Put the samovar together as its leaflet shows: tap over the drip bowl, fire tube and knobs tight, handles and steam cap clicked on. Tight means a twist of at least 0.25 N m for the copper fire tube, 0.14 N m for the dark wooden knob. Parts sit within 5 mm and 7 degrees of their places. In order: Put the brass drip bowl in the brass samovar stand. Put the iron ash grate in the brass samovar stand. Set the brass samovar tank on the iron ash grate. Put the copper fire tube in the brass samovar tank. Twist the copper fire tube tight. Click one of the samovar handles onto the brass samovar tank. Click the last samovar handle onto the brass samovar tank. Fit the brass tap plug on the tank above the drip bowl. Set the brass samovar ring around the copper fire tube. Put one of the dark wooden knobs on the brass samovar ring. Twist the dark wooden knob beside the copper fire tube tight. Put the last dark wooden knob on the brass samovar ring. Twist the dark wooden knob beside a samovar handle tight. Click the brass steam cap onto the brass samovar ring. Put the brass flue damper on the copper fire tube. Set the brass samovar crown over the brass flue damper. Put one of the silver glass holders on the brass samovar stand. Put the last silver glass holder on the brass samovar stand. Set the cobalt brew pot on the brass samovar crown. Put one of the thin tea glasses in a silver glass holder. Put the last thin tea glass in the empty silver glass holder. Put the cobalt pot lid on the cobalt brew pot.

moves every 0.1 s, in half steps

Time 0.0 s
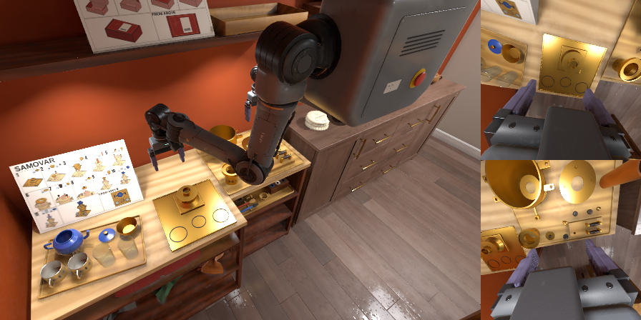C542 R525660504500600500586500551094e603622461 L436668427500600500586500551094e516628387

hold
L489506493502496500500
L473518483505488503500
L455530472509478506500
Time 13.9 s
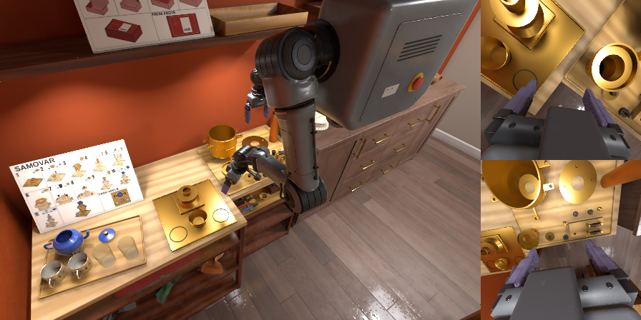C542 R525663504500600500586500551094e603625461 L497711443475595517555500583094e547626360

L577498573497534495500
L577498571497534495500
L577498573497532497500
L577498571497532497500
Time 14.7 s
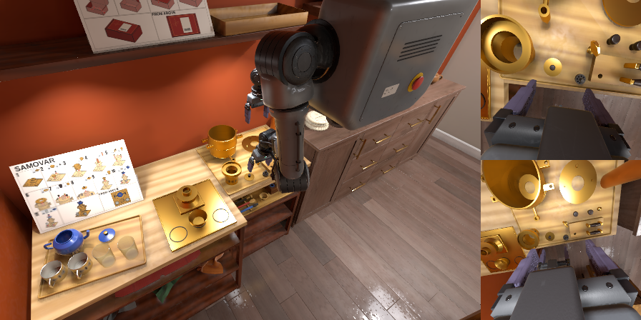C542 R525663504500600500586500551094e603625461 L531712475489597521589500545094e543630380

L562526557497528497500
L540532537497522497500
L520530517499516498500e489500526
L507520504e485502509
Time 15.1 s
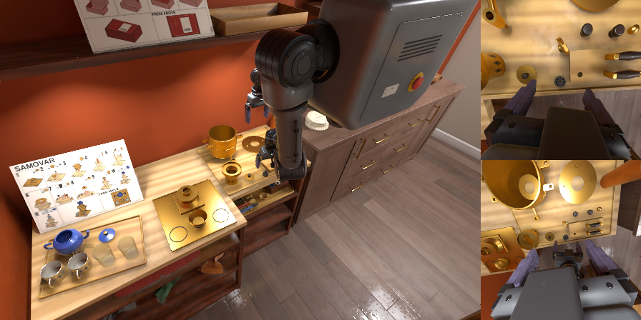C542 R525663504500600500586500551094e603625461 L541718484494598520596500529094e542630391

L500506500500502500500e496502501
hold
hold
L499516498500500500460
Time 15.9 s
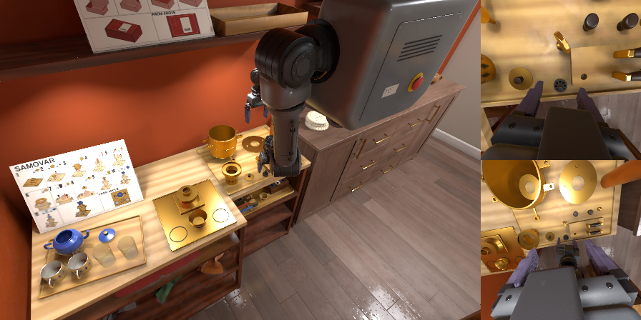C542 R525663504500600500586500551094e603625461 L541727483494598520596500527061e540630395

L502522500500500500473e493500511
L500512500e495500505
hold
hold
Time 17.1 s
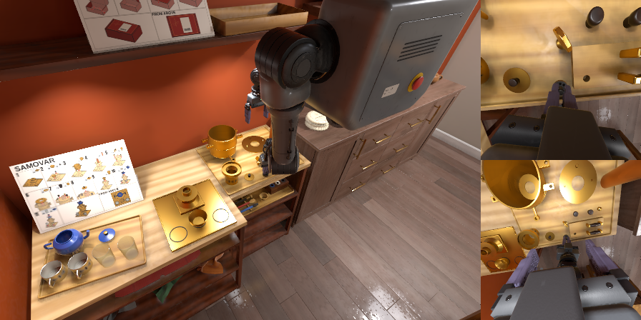C542 R525663504500600500586500551094e603625461 L541731483494598520596500527011e538630396

hold
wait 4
L500482500
L497464497500498500500
L480454481500492500500
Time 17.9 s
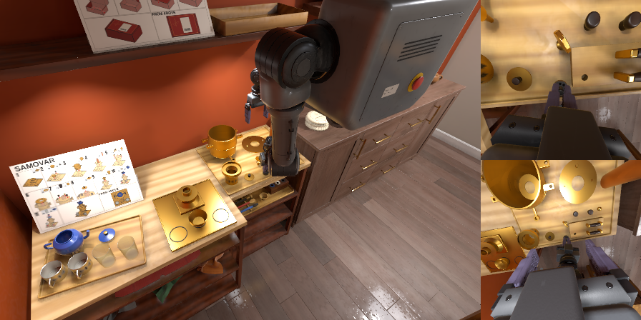C542 R525663504500600500586500551094e603625461 L541726483494598520596500528011e538630394

L462448464500488500500
L447446448500484500500
L437448439500480500500
L430450435500480500500
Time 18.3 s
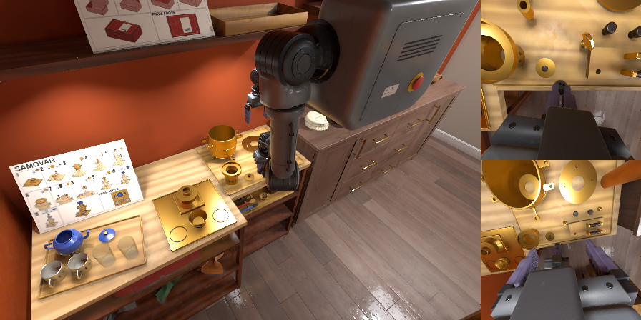C542 R525663504500600500586500551094e603625461 L530715473492598520592499539011e536631378

L428454435500482500500
L425456436500480500500
L421460437498480500500
L416466442498480501500
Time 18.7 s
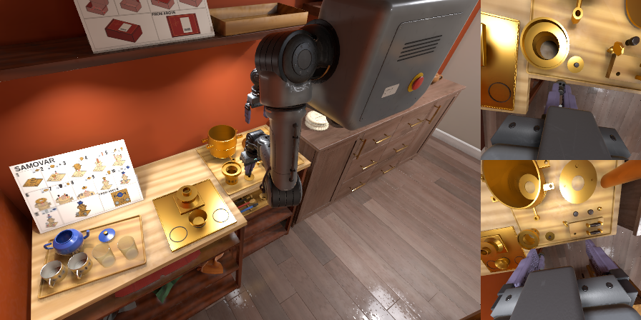C542 R525663504500600500586500551094e603625461 L514705459490598518586499552011e534629364

L412470447500480502500
L407474452500480500500
L403480457500482500500
L402486463500482502500
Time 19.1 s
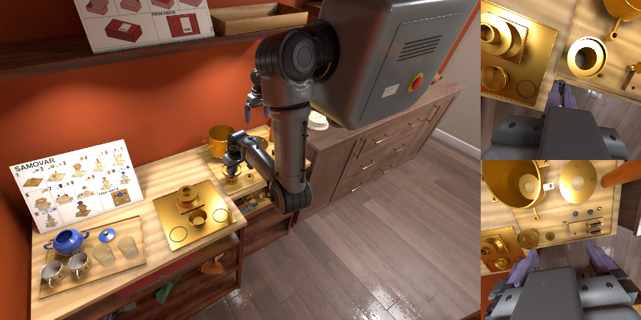C542 R525663504500600500586500551094e603625461 L493699448488598516577499564011e539628360

L399490467500480502500
L396494472500480500500
L395498476500480500500
L397502476500480500500
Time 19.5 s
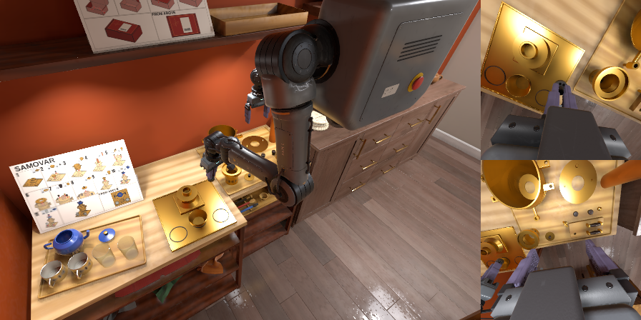C542 R525663504500600500586500551094e603625461 L471698441485598514566499575011e541630369

L397508476500480502500
L402518480500482502500
L412526482500484502500
L441532487500486500500
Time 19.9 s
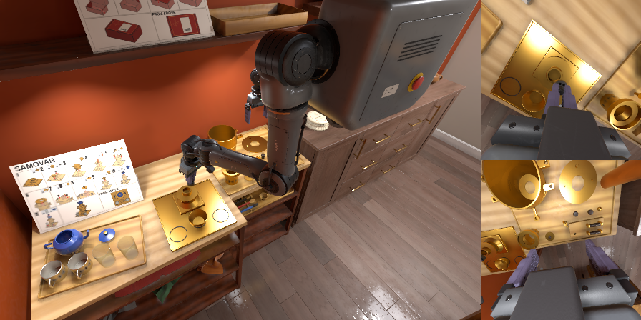C542 R525663504500600500586500551094e603625461 L449702437483598512555499583011e532631380

L471534493500490500500
L491522496
hold
hold
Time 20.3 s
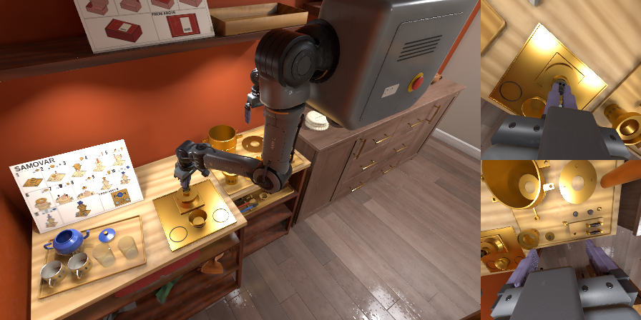C542 R525663504500600500586500551094e603625461 L445706436483598511552499586011e529632383

hold
hold
L502504500
L504508501498500500500
L504510501
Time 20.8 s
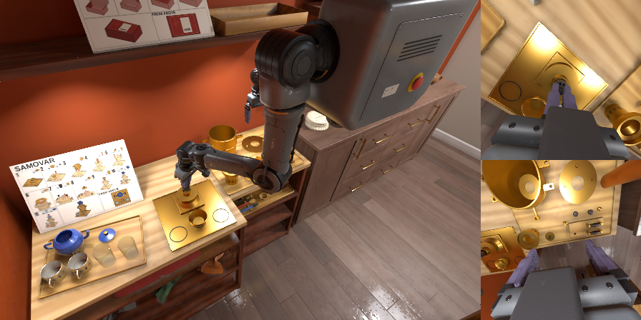C542 R525663504500600500586500551094e603625461 L446707436483598511552500586011e529632382

L502510500
L500510500
L500510500
L500512500
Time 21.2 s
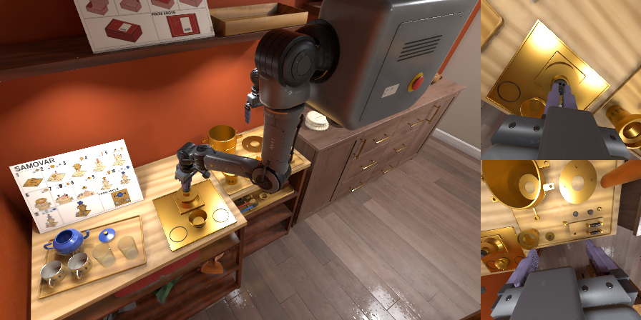C542 R525663504500600500586500551094e603625461 L446710436483598510552500586011e529632383

L500512500
L500510500
L500510500
L500510500
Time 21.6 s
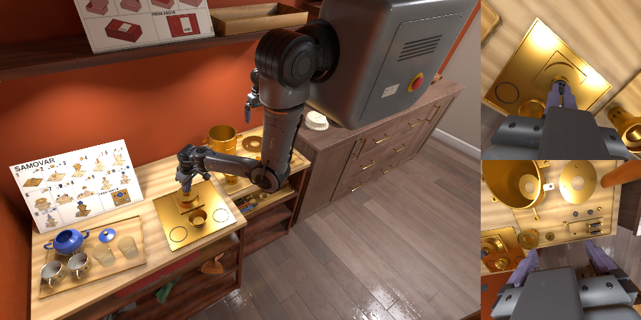C542 R525663504500600500586500551094e603625461 L446712436483598510552500586011e528632383

L500510500
L500510500
L500510500
hold
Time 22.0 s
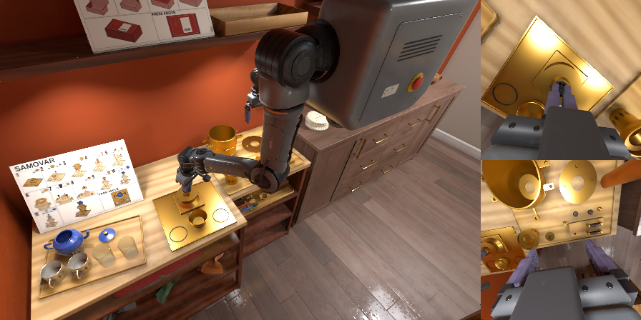C542 R525663504500600500586500551094e603625461 L446714436483598510552500586011e527632384

hold
L500504500500500500510
hold
hold
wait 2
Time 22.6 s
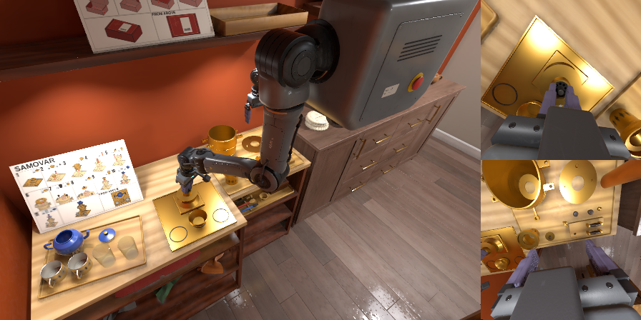C542 R525663504500600500586500551094e603625461 L446715436483598510552500586021e527632384

hold
L500498500
L500484500
L500470502
L494462509498502500500
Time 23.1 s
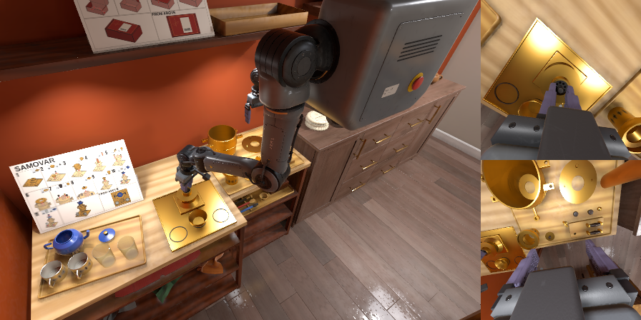C542 R525663504500600500586500551094e603625461 L446711436483598510552500586021e528632383

L484458516497506495500
L461456533496510493500
L442458549494514490500
L434460560493516488500
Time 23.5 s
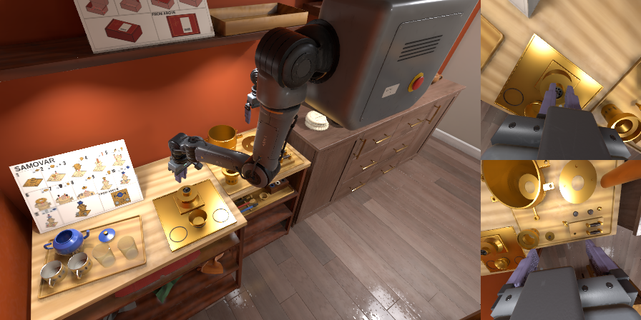C542 R525663504500600500586500551094e603625461 L438702443488599508558500582021e518631389

L431462561490516489500
L432466559490514489500
L435470556492514490500
L450476545494512492500
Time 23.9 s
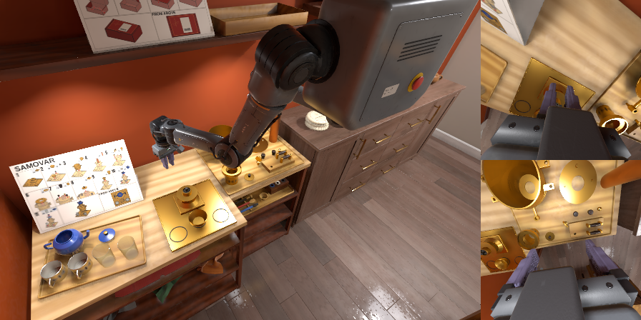C542 R525663504500600500586500551094e603625461 L423695456497600502567500574021e497624403

L466484531495508495500
L484492515
hold
hold
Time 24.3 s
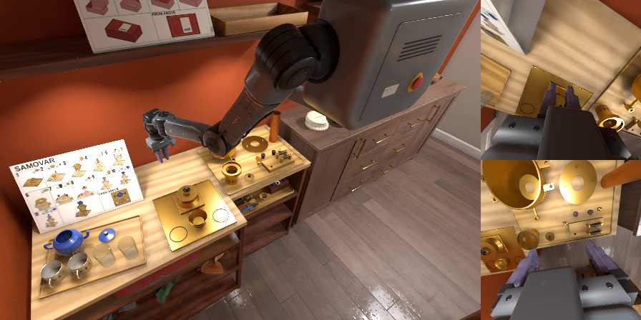C542 R525663504500600500586500551094e603625461 L418692460500600500570500572021e490619408

hold
hold
hold
Re504500507
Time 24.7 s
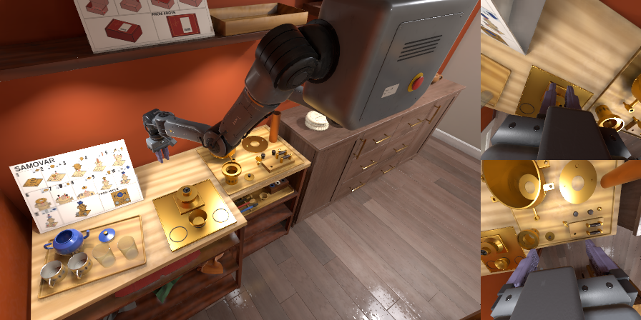C542 R525663504500600500586500551094e603625461 L418692460500600500570500572021e490619408

hold
Re504498516
hold
Re503498513
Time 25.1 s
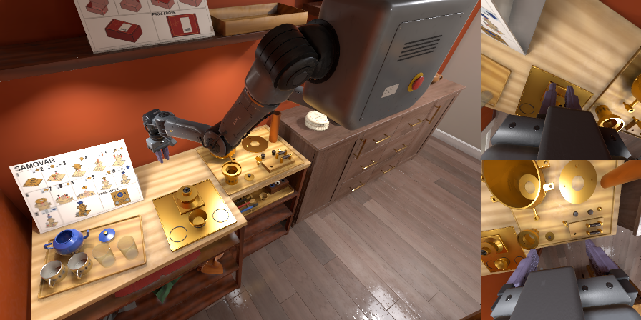C542 R525663504500600500586500551094e604624464 L418692460500600500570500572021e490619408

hold
hold
hold
B500497499
B500487493
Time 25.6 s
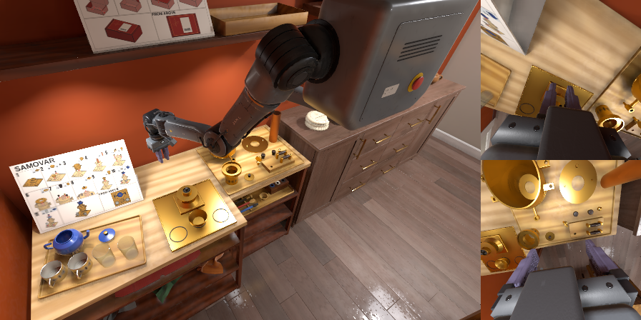C542 R525663504500600500586500551094e604624465 L419692460499600500570500572021e491619408

B500473485
B501459478
B502449474
B502447473
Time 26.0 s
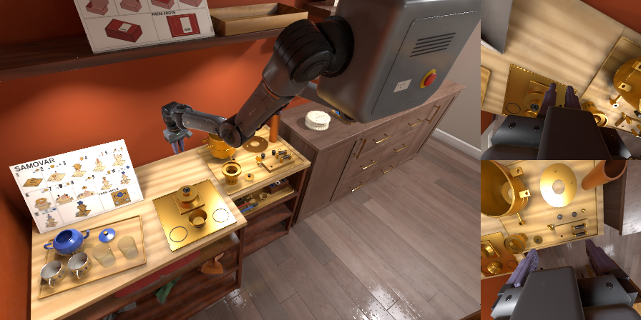C542 R545663516500600500589500546094e622624472 L436692479500600500574500567021e505619422

B502451475
B502461480
B502476487
B501490494
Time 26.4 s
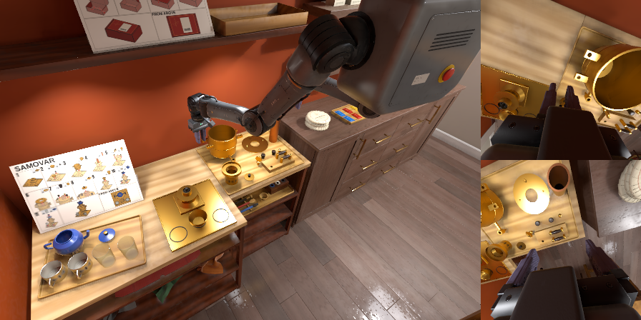C542 R569663529500600500592500540094e641624479 L457693498500600500578500563021e521619437

B502490495
B504478489
B507462481
B508451475
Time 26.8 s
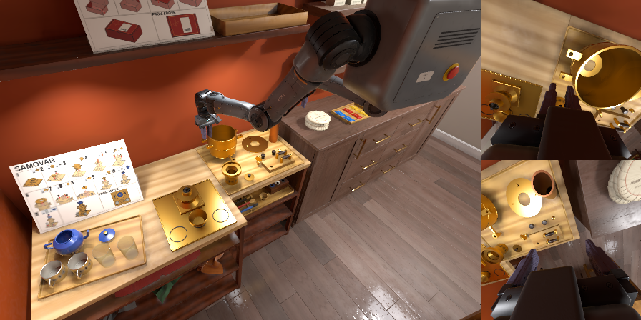C542 R579663535500600500593500537094e651624484 L467692508500600500580500560021e530619445

B509447473
B509449474
B508456478
B505469485
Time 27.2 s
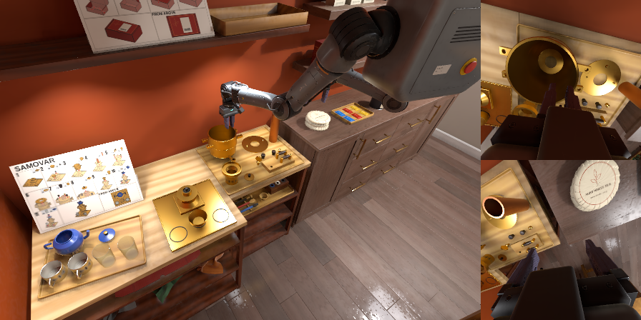C542 R608663550500600500596500529094e674624492 L494692532500600500585500553021e551619464

B502485493
hold
hold
hold
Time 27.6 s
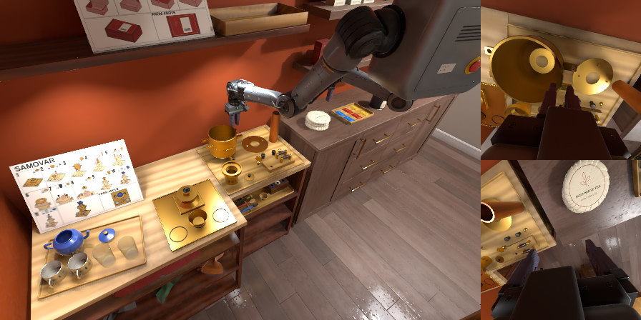C542 R612663551500600500596500528094e679624494 L497692535499600500585501553021e554619466

hold
hold
hold
L500500500500500500506
hold
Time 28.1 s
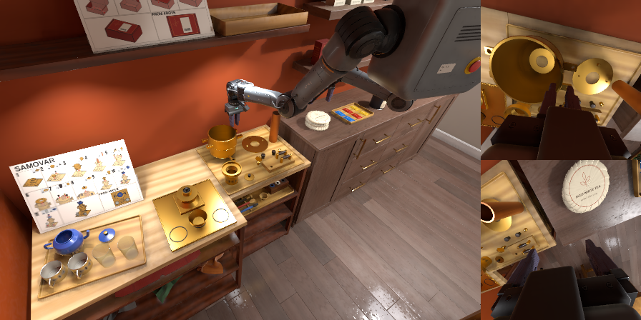C542 R612663551500600500596500528094e678624494 L498692535500600500585500552021e554619466

hold
hold
hold
L500512500
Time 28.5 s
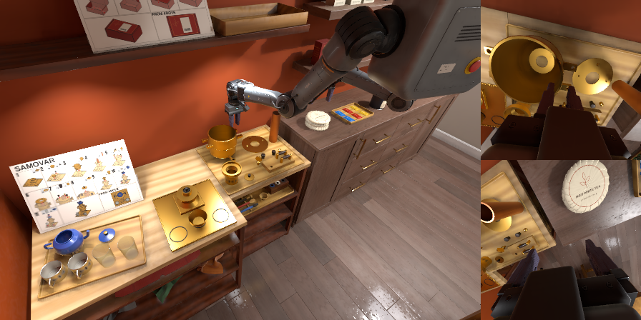C542 R612663551500600500596500528094e679624494 L498692535500600500585500552027e555619466

L501530502500502500500
L501550502
L501564502
L500568500
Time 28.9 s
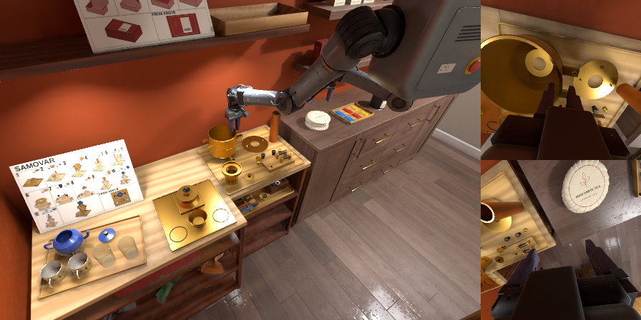C542 R612663551500600500596500528094e679624494 L498703535500600500586500552027e552617470

L500562502500500500500
L500548502
L500530502
L500516498
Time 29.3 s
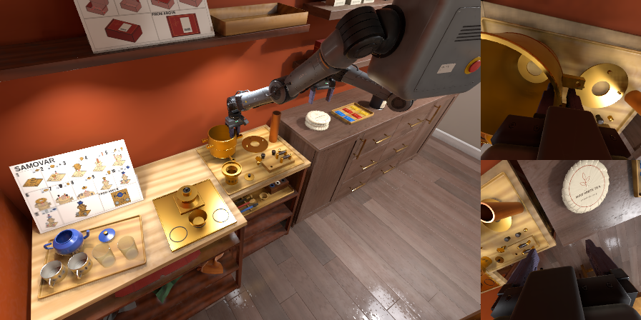C542 R612663552500600500596500528094e679624494 L498714536500600500586500552027e546609477

L500506498
L500502500
hold
hold
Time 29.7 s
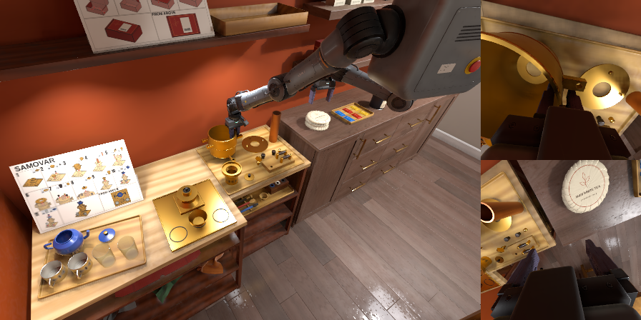C542 R612663552500600500596500528094e679624494 L498714536500600500586500552027e545608478

L500500498500500500473
hold
hold
hold
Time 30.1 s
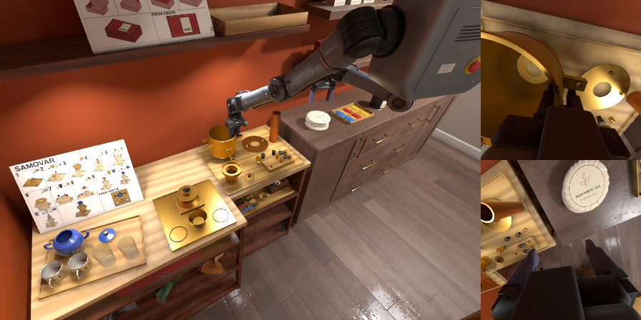C542 R612663551500600500596500528094e679624494 L498714535500600500586500552027e546608478

hold
hold
hold
hold
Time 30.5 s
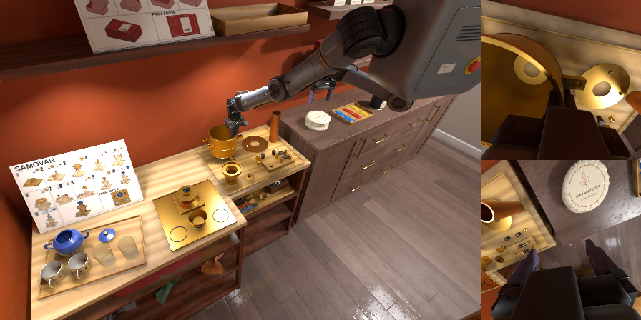C542 R612663551500600500596500528094e679624494 L498715535501600501586499552008e545608477

hold
L500498502
hold
L499486504
L499466504
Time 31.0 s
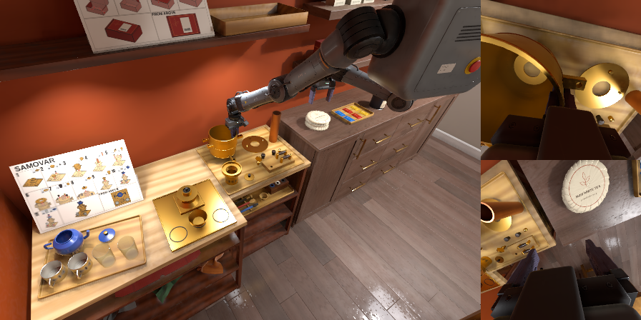C542 R612663551500600500596500528094e679624494 L499714535501600501586498552008e546610477

L492436498
L488404491
L487396478
L482402467
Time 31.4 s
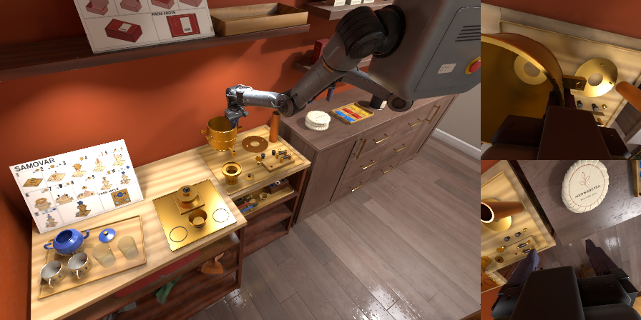C542 R612663551500600500596500528094e679624494 L498697533501600501585499552008e554619466

L474416446498502501500
L466430430
L461452416
L461470408
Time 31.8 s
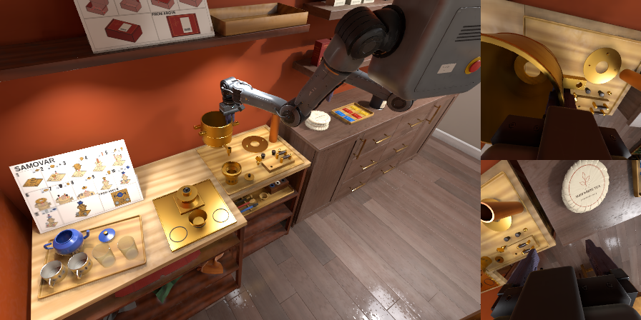C542 R612663551500600500596500528094e678624494 L492682518502600501586498551008e558624457

L460482403
L458488403
L456492404497502505500
L458492405
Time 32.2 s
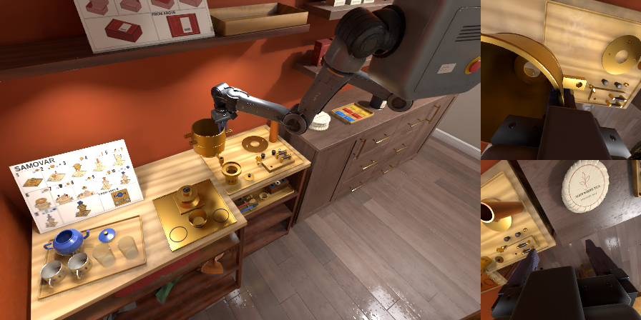C542 R612663551500600500596500528094e679624494 L483681497502600501586498550008e559627449

L458492403
L459492401
L459492401
L458492403
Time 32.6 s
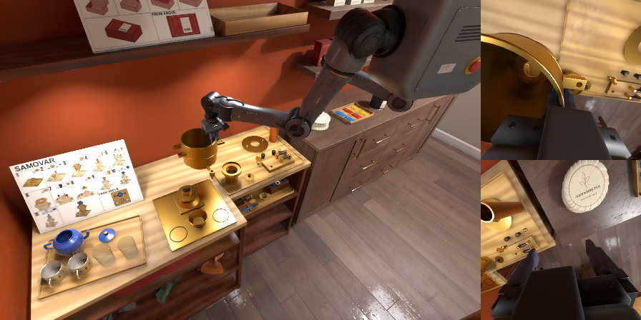C542 R612663551500600500596500528094e679624494 L475681475502600501587498550008e559627444

L458496403
L458498403
L459506407
L463518417
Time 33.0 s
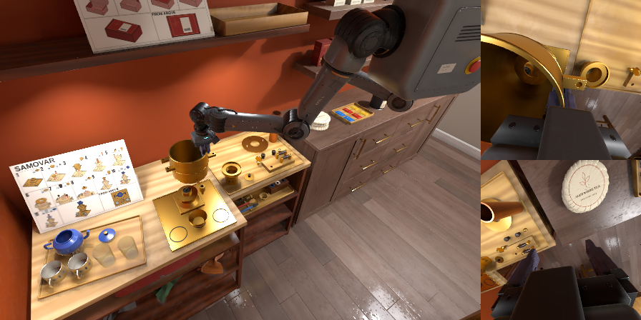C542 R612663551500600500596500528094e679624494 L467682454502600501587498550008e554626439

L474526438
L484528463
L491518485
L495502497497502505500
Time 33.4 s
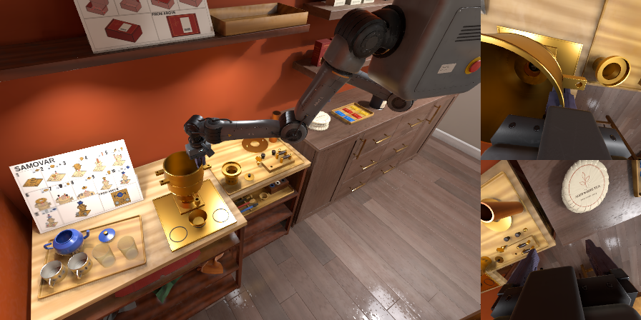C542 R612663551500600500596500528094e679624494 L463689445502600501586498550008e551625435

hold
L496492501497500505500
L496494499
L494498499
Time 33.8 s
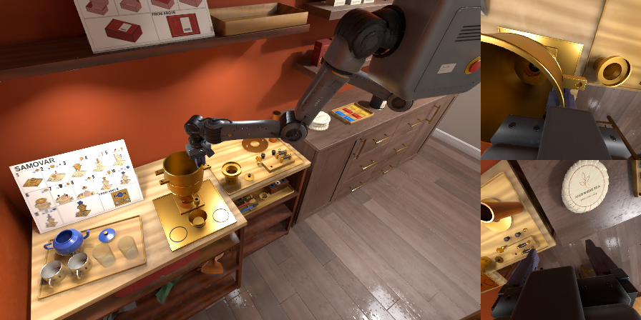C542 R612663552500600500596500528094e679624494 L463689445501600501587498550008e551625435

L495502497495502503500
L495502497496502501500
L494502499
L494504499
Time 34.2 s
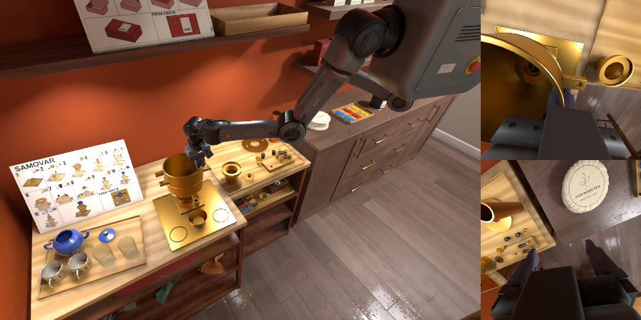C542 R612663552500600500596500528094e679624494 L463691445503600500587497549008e550625434

L496506499
L497504497
L496504499
L494504499
